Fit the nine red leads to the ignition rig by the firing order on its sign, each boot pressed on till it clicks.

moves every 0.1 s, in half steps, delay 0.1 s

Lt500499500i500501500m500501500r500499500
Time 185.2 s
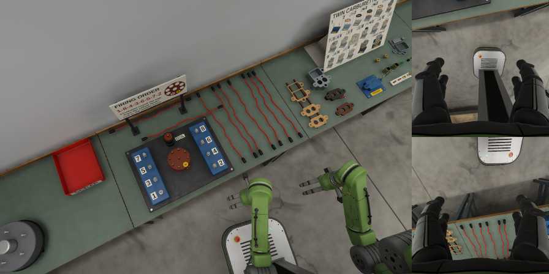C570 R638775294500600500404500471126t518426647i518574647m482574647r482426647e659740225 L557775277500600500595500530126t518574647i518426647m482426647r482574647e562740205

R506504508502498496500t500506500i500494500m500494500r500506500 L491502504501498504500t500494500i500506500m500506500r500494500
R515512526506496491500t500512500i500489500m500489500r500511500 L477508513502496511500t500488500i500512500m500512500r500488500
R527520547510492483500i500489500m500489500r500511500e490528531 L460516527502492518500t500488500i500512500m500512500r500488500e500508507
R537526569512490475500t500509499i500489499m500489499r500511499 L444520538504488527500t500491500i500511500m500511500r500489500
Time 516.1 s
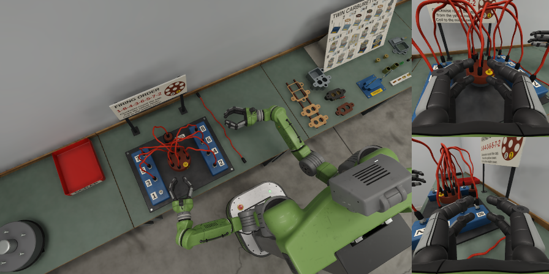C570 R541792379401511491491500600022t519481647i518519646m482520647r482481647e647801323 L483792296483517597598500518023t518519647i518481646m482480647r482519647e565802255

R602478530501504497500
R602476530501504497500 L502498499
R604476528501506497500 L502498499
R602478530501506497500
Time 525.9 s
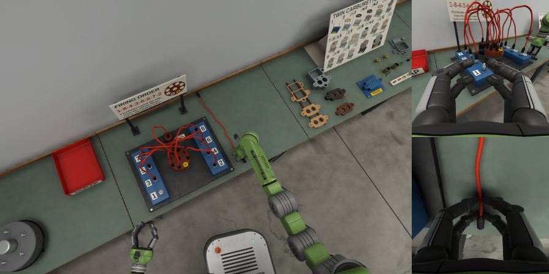C570 R562834341500600500583500556005t519491647i518512647m482513647r482487647e595770271 L449791246507517598600500493023t518519647i518481646m482480647r482519647e519801186

Rt500506500
Rt500507499i500493499
Rt500503499i500497499
R503504498t500511494i500484493m500487495r500513495
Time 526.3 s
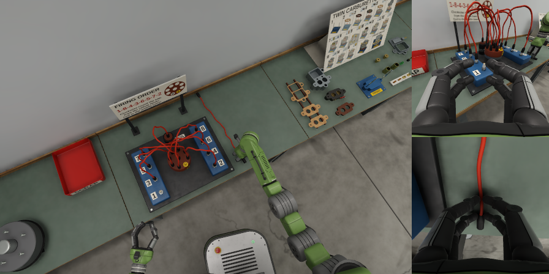C570 R562834341500600500583500556003t519493648i518512648m482514646r482487646e595770271 L449791246507517598600500493023t518519647i518481646m482480647r482519647e519801186

Rt500520489i500472485m500475488r500525488e501510504
Rt500526484i500465478m500468482r500532482
Rt500526485i500465479r500530483
R503498498m500470483
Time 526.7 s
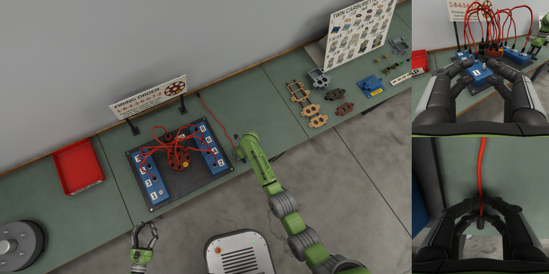C570 R562834341500600500583500556002t519493647i518511647m482511645r482490645e595771271 L449791246507517598600500493023t518519647i518481646m482480647r482519647e519801186

R503472498499500503500
R504438499503496505500t500523487i500468482m500473486r500526486e508492497
R507418503510492510500t500516492i500477489m500482492r500517492
R508414502511490517500t500518491i500475488m500480491r500519491
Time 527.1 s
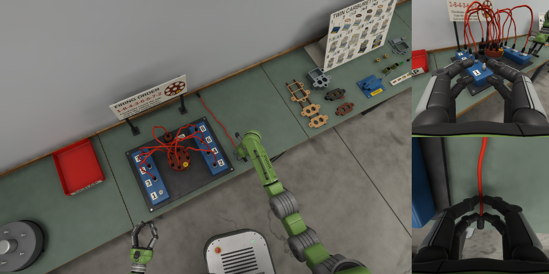C570 R562826342497600502582501557002t519493647i518511647m482511646r482490645e596770270 L449791246507517598600500493023t518519647i518481646m482480647r482519647e519802186

R512406504515488521500t500520489i500472485m500477488r500522488
R513404505519484524500t500522488i500469483m500474486r500525486
R513406508520482525500t500524486i500466480m500471484r500528484
R513404508521482527500t500525485i500465479m500470483r500529483 L508498504500502500500t500503500i500498500m500498500r500502500
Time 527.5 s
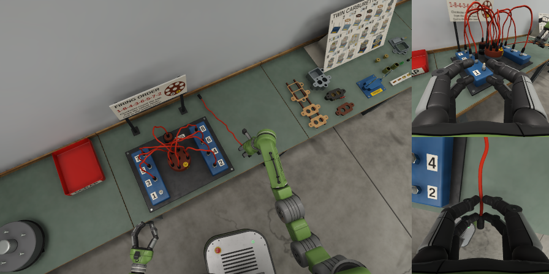C570 R564805343480597514575506566002t519493648i518511647m482511646r482490645e601769266 L449791246507517598600500493023t518519647i518481646m482480647r482519647e519802186

R512402507521482527500 L535502530502516499500t500508500i500492500m500492500r500508500
R513404505520484525500 L564504558503530498500t500508500i500492500r500508500
R513406508520484525500 L577504571503536498500r500507500
R514406510521482527500 L579504574504538499500i500497500
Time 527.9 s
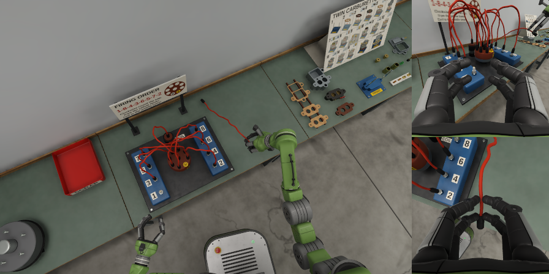C570 R566784345459588525564508576002t519493647i518511647m482510646r482490645e608767264 L459792255522516596597499478036t518527647i518474647m482474647r482526647e519802187

R513404508521482527500 L579504574504538499500
R513404508521482527500 L578504572503538498500
R513404508521482527500 L578504572503538498500
R512406507521482527500 L580504571503536498500
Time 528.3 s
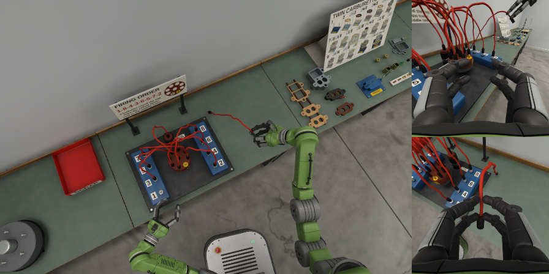C570 R568762348439573531551506586002t519493647i518511647m482510646r482490645e614762266 L477793271549513586587499451039t518528647i518472647m482473647r482528647e517802190

R515408504520484525500 L583504569503530498500
R523410501517484525500 L585502565503526501500
R536414492515486521500 L591498559503520501500
R548422482512490518500 L593496555502514499500
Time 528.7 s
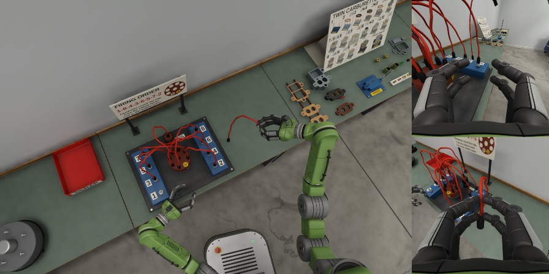C570 R571742349423555531539503592002t519493647i518511647m482510646r482490645e621756269 L496794286567511573574499433039t518528647i518472647m482473647r482528647e515802195

R564428469509492513500 L595494551502510499500
R575436461504494509500 L596492548502506499500
R580440460502494506500 L596494548502506499500
R581440459502494506500 L597496550503506501500
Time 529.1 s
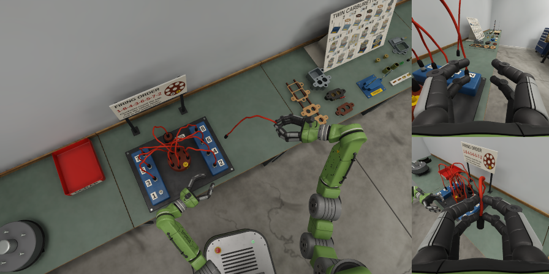C570 R585726342417546530534500594002t519493647i518511647m482510646r482490645e629750268 L518793298573510568568499427039t518528647i518472647m482473647r482528647e519803196

R583440458502494506500 L595496551501506502500
R580442458501494504500 L593494548500506500500
R571446462501496504500 L583494543502506499500
R560454467501496504500 L568496536502504499500
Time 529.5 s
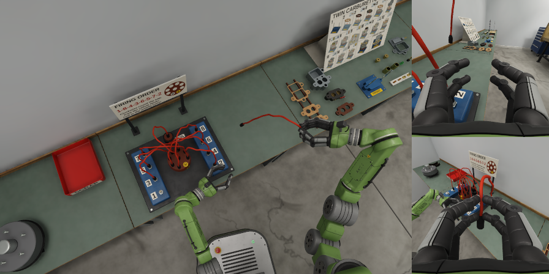C570 R603713334414542527530500595002t519493647i518511647m482510646r482490645e640742264 L539792309576510564564500423039t518528647i518472647m482473647r482528647e521803199

R542468476 L548496525500502500500
R524480486501498502500 L529498514500502500500
R510490490 L513498505
R501496494t500520490i500473486m500478489r500522489 L504498502
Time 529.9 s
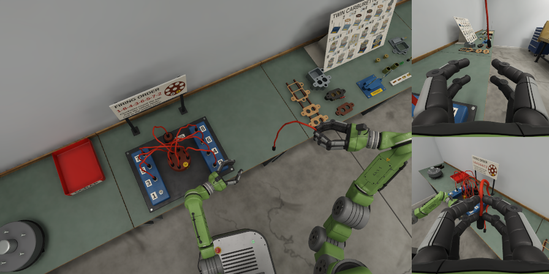C570 R612707329412540526528500596002t519493647i518511647m482510646r482490645e645736262 L548792314578509562562500422039t518528647i518472647m482473647r482528647e522803203

R498496497t500513494i500481492m500486495r500513495
hold
Rm500486494
Rr500514494
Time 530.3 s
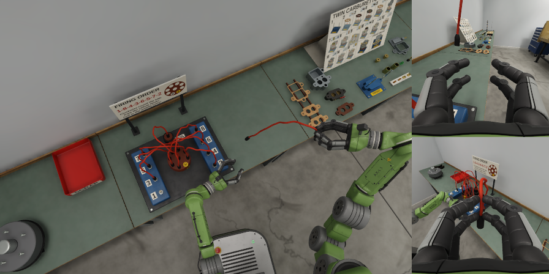C570 R612707329412540526528500596003t519493648i518511648m482511646r482489646e646735262 L549792315578509562562500422039t518528647i518472647m482473647r482528647e522803204

hold
hold
R497498495
L498498497
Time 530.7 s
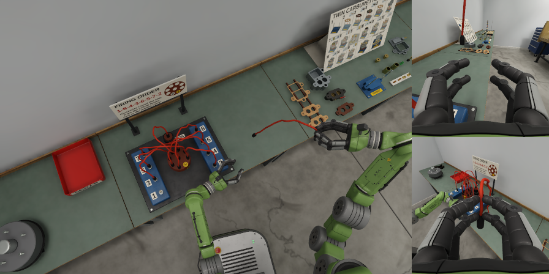C570 R612707329412540526528500596003t519493648i518511648m482511646r482489646e646735262 L549792315578509562562500422039t518528647i518472647m482473647r482528647e522803203

hold
hold
hold
hold
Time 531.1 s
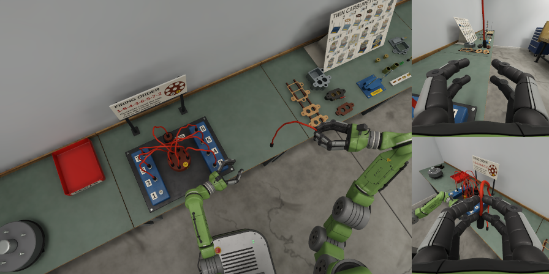C570 R612707329412540526528500596003t519493648i518511648m482511646r482489646e645735262 L549792314578509562562500422039t518528647i518472647m482473647r482528647e522803203

hold
hold
hold
hold
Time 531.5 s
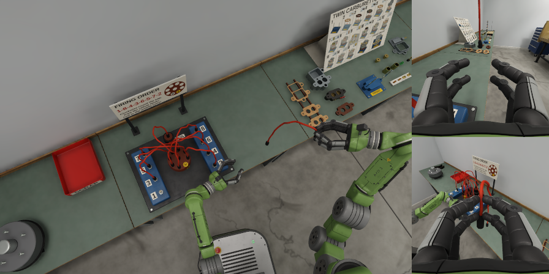C570 R612707329412540526528500596003t519493648i518511648m482511646r482489646e645735262 L549792315578509562562500422039t518528647i518472647m482473647r482528647e522803203

hold
hold
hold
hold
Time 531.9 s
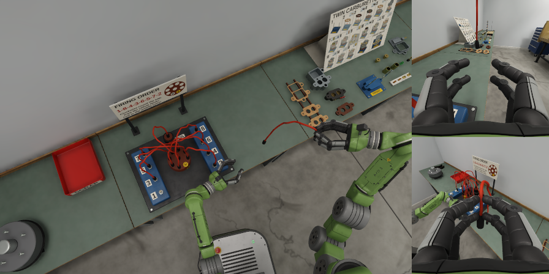C570 R612707329412540526528500596003t519493648i518511648m482511646r482489646e645735262 L549792315578509562562500422039t518528647i518472647m482473647r482528647e522803203

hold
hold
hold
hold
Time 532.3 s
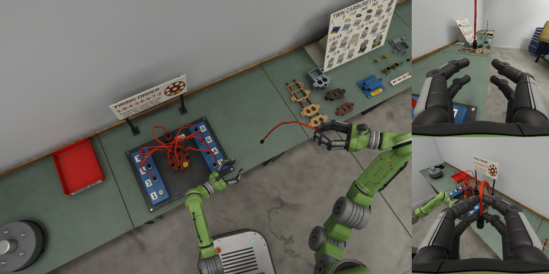C570 R612707329412540526528500596003t519493648i518511648m482511646r482489646e645735262 L549792315578509562562500422039t518528647i518472647m482473647r482528647e522803203

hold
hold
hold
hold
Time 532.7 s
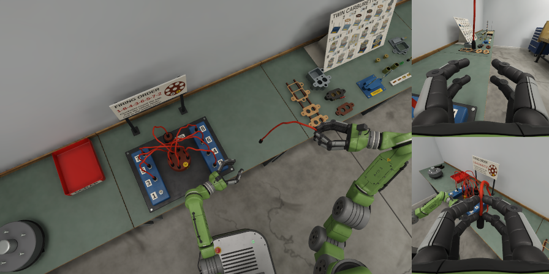C570 R612707329412540526528500596003t519493648i518511648m482511646r482489646e645735262 L549792315578509562562500422039t518528647i518472647m482473647r482528647e522803203

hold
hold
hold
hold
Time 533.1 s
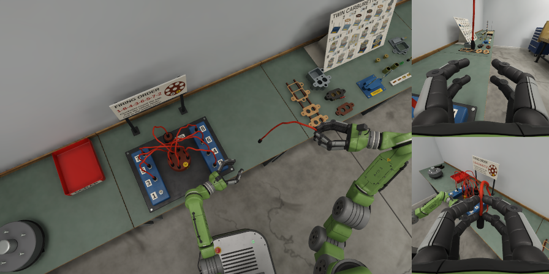C570 R612707329412540526528500596003t519493648i518511648m482511646r482489646e645735262 L549792315578509562562500422039t518528647i518472647m482473647r482528647e522803203

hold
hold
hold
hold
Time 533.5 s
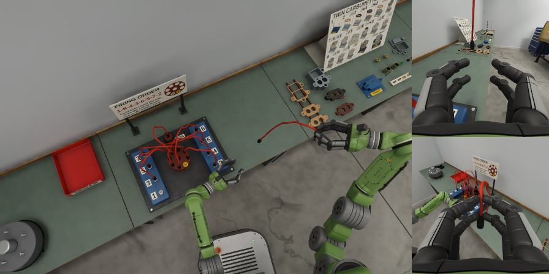C570 R612707329412540526528500596003t519493648i518511648m482511646r482489646e645735262 L549792315578509562562500422039t518528647i518472647m482473647r482528647e522803203

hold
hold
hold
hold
L521490527502500499500t500499500i500501500m500502500r500499500
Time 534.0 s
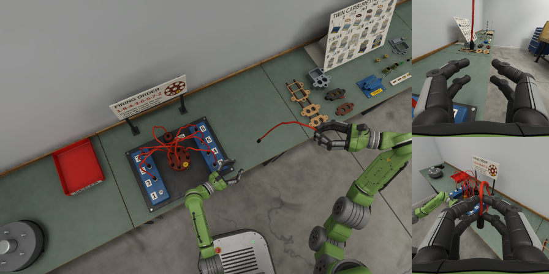C570 R612707329412540526528500596003t519493648i518511648m482511646r482489646e645735262 L549792315578509562562500422039t518528647i518472647m482473647r482528647e522803203

L544482554503500498500t500493498i500510498m500511497r500490498
L551480564504500499500t500497500i500502500m500503500r500498500
L551480564504500499500t500495499i500507499m500508498r500493499
L552478562503498498500t500501501i500498501m500497501r500501501
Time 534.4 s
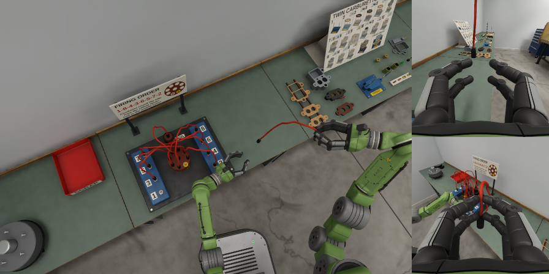C570 R612707329412540526528500596003t519493648i518511648m482511646r482489646e645735262 L558788326578507562562501422030t518523646i518477646m482478646r482523646e522801212

L550478560505498497500
L547480555
L541482550503500498500
L531486539
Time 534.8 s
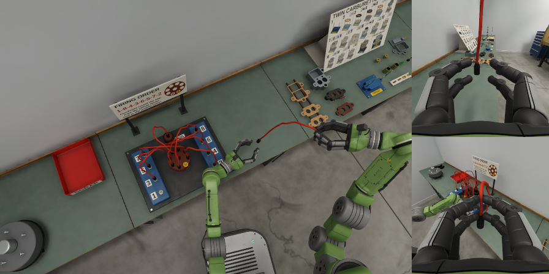C570 R612707329412540526528500596003t519493648i518511648m482511646r482489646e645735262 L569784339578504562562502422032t518524647i518476647m482476647r482523647e525797223

L524492528
L513494515
L505496504
hold
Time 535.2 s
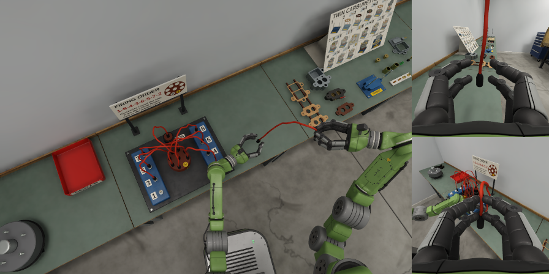C570 R612707329412540526528500596003t519493648i518511648m482511646r482489646e645735262 L573783345578503562562502422032t518524647i518476647m482476647r482524647e526794230

hold
L499498498
hold
Lt500497500i500503500m500503500r500497500
L505500504501500502500t500495500i500505500m500505500r500495500
L510500508501500504500t500495500i500505500r500495500
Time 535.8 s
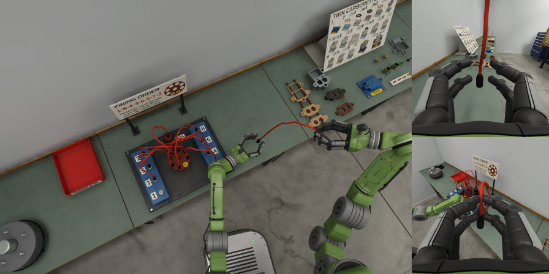C570 R612707329412540526528500596003t519493648i518511648m482511646r482489646e645735262 L574783345578503562562502422031t518523647i518476647m482476647r482523647e526794230

L510498508t500495500i500505500m500505500r500495500
L506496505t500495500i500505500m500505500r500495500
L504500502t500495500i500505500m500505500r500495500
L503500501t500495500i500505500m500505500r500495500
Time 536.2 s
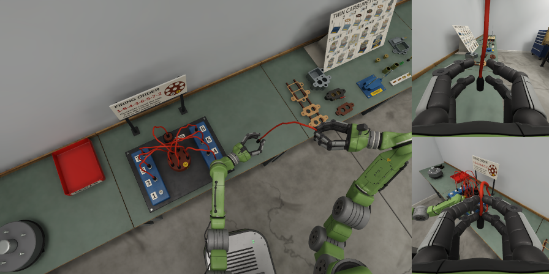C570 R612707329412540526528500596003t519493648i518511648m482511646r482489646e645735262 L576783348578505562562504422019t518517647i518482647m482482647r482517647e527793232

Lt500495500i500505500m500505500r500495500
Lt500495500i500505500m500505500r500494500
Lt500495500i500505500m500501500r500499500
Lt500495500i500505500m500500499r500500499
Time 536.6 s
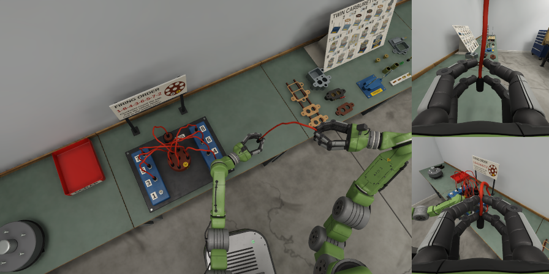C570 R612707329412540526528500596003t519493648i518511648m482511646r482489646e645735262 L576783348578505562562504422007t518511647i518488647m482486647r482513647e528793233

Lt500494500i500506500
Lt500493499i500507499
Lt500494499i500508499
Lt500492496i500510495m500508497r500492497
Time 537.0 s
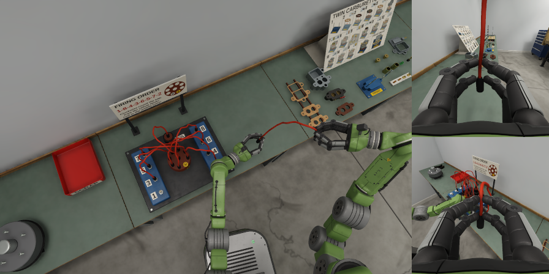C570 R612707329412540526528500596003t519493648i518511648m482511646r482489646e645735262 L576783348578505562562504422003t518509648i518489648m482485647r482514647e528793233

Lt500486493i500519491m500516494r500484494
Lt500485492i500520490m500517493r500483493
hold
Lt500485493r500484493
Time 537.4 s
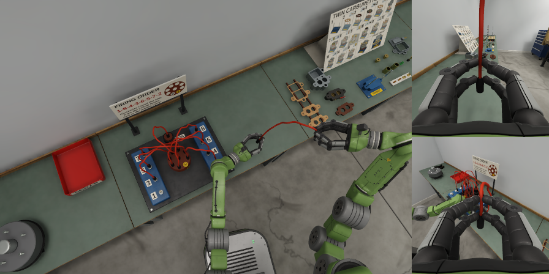C570 R612707329412540526528500596003t519493648i518511648m482511646r482489646e645735262 L576783348578505562562504422002t518508648i518489648m482488646r482512646e528793233

Li500521490m500516493r500483493
Lt500484493i500522490m500517493
R491502494500502500500 L494494492t500484492i500523489m500518492r500482492
R457520483501508502500 L470472470497500502500t500483492r500481492
R421538469502514503500 L442448447493500505500i500524488m500519492r500480491
R404544462502518503500 L428436437493500505500t500481491i500526487m500521491r500479490
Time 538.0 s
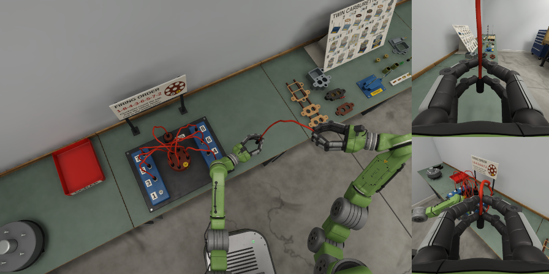C570 R608709328413540528531501595002t519493648i518511648m482511646r482489646e643739260 L574781346578506562562503422002t518508648i518490648m482488646r482512646e527793231

R403544460501518502500t500516492i500478489m500483491r500517492 L427434436495502506500t500479489i500529484m500524488r500476487
R405546463501518502500t500518491i500475487m500480490r500520490 L430434436495502506500t500477487i500532482m500526486r500473485
R408550468502518503500t500520489i500472485m500477488r500523488 L431436438493502505500t500475486i500534479m500529484r500470483
R407550466502518503500t500522488i500469483m500474486r500526486 L431438438493502505500t500474485i500536478m500530483r500469482
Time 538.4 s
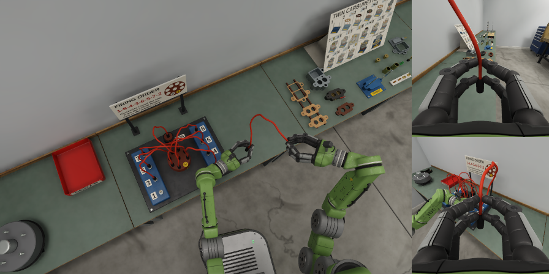C570 R587719321417538541544500590002t519493648i518511648m482511646r482490646e631759252 L558767332578512562562502422002t518507648i518489648m482488646r482511646e521791224

R406548465502518503500t500521488i500471484m500476487r500524487 L431436438493504505500
R409548465501516502500t500514493i500480491m500485493r500514494 L428438437493502505500
R411548466501514502500i500481492m500486494r500513494 L427444439496502505500
R416550473502512503500 L423460444498500504500
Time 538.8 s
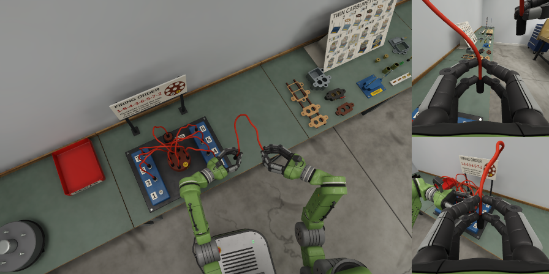C570 R566731315423535553556500583002t519493648i518511647m482511646r482490646e620774241 L543754319578518560561500421002t518507648i518489648m482489646r482511646e515787221

R422554478501508504500 L417476450498498501500
R428558483501500504500 L410494457499496498500
R433560487502496503500 L405510463503496498500
R436562491502494503500 L399518465505494497500
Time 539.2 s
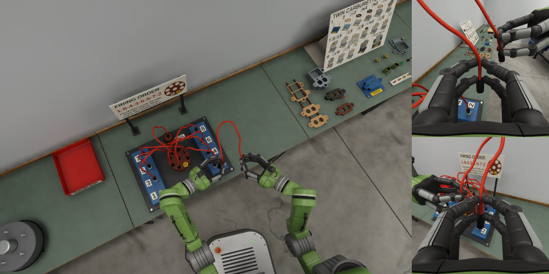C570 R548743310425533557561501579002t519493648i518511648m482511646r482490646e613784232 L524749308576520562563500422002t518507648i518489648m482489646r482511646e509784217

R437562489502492503500 L397522466504492495500
R438562491502492503500 L399524465504492495500
R438560491502492503500 L399524465505492497500
R438560491502492503500 L400526467505492497500
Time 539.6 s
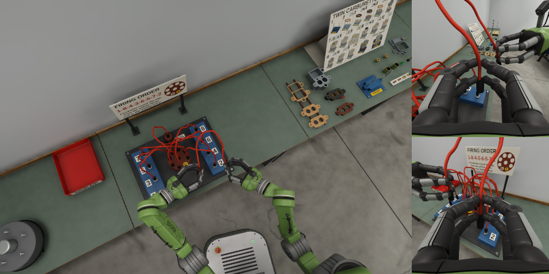C570 R533757308421530554557501582002t519493648i518511648m482511646r482490646e612792228 L502754301573515566567500426002t518507648i518489648m482489646r482511646e502785212

R438560491502492503500 L400524467505494497500
R438560491503492505500 L400524467502492496500
R439560493503494505500 L404526469502492496500
R443552498502496503500t500516492i500478490m500483492r500517492 L418532471503492498500
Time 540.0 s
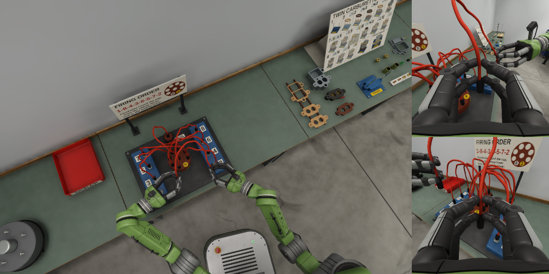C570 R519770306418527550552500586002t519493648i518511648m482511646r482490646e610797226 L479760294570511571571500430002t518507648i518489648m482489646r482511646e493785210

R446546503502498503500t500515493i500480491m500484493r500515493 L432538474503492498500
R450536512502502503500 L450546480502494499500
R453528520503506505500t500517491i500477488m500481491r500518491 L468552485500494500500
R455522526503510505500t500519490i500474486m500478489r500521489 L482558491500494500500
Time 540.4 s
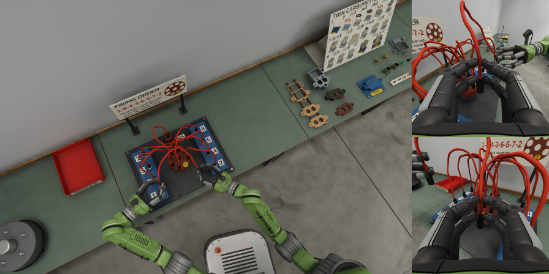C570 R506781308416524549551500586002t519493648i518511648m482511646r482490646e607800227 L463768289566508575575500434002t518507648i518489648m482489646r482511646e487785207

R456518528502512503500t500522489i500471484m500475487r500524487 L489564491500494500500
R457516529502512503500t500523487i500468482m500473485r500527485 L490562492499494503500
R459516528503512505500t500525485i500465479m500470482r500530483 L490562492499494503500
R462514526503510505500 L493556493498494501500
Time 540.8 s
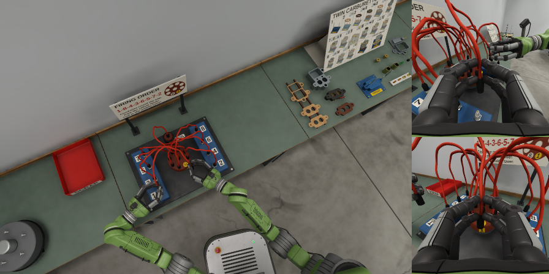C570 R495786314420521556557500582002t519493648i518511647m482510646r482490646e600799231 L459782287562508578578500437002t518507648i518489648m482489646r482511646e488790205

R469512521502508503500r500529483 L495546493
R481508515501506502500 L498530494500498500500
R490504510501504502500t500523487i500469482m500473485r500526486 L499518496
R495500503t500516492i500477489m500482491r500517492 L501508497
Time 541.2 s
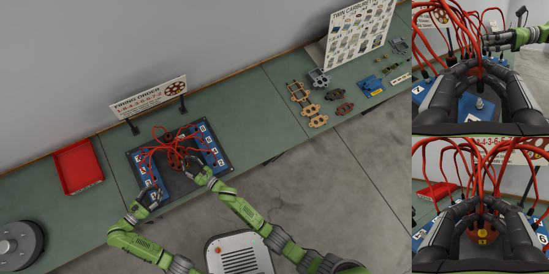C570 R488789320423518561562500578002t519493648i518511647m482510646r482491646e594798234 L457793286560509579580500440002t518507648i518489648m482489646r482511646e489793204

R500498500500502500500t500513494i500482492m500486494r500513495
L502498499
Rr500513494
hold
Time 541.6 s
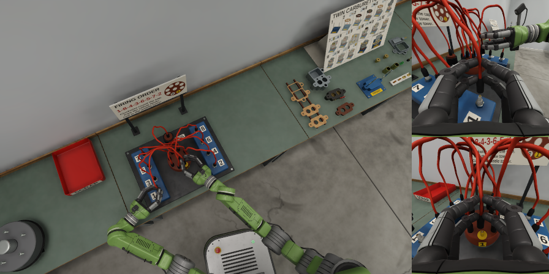C570 R487789320424518562563500577002t519493648i518511647m482511646r482490646e593797234 L457794286560509579580500440002t518507648i518489648m482489646r482511646e489793204

L503498498
hold
hold
R504498499 L504498499
R506498501 L507498500
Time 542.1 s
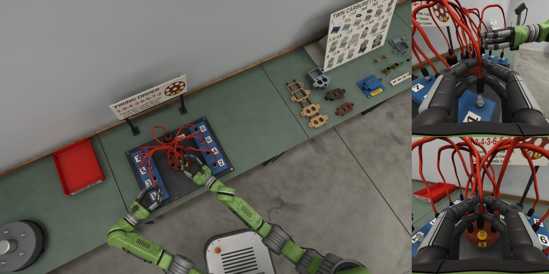C570 R487789320424518562563500577002t519493648i518511647m482511646r482490646e593797234 L457794286560509579580499440002t518507648i518489648m482489646r482511646e489793204

hold
L503496498
hold
R503498498
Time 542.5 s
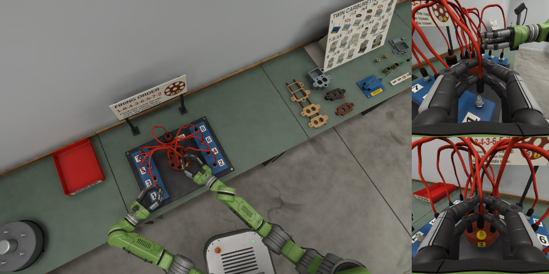C570 R487789321424517562563500577002t519493648i518511647m482511646r482490646e593797234 L457794286560509580580499440002t518507648i518489648m482489646r482511646e490793204

hold
R504504499 L503504501501498502500
R506514501 L503516501
R506522501 L503522501
R504522499 L501522502
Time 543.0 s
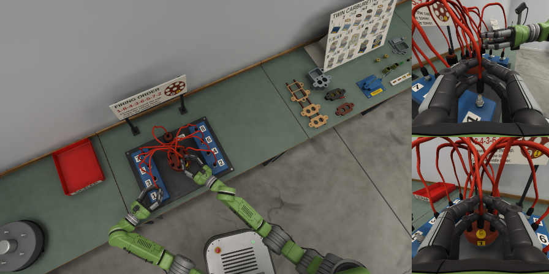C570 R488791321424517562563500577002t519493648i518511647m482511646r482490646e594798234 L457796286559509580580500440002t518507648i518489648m482489646r482511646e490794203

R504520499 L503520501
R503520498 L503518498
R503518498 L502516496
R504516495 L501514497
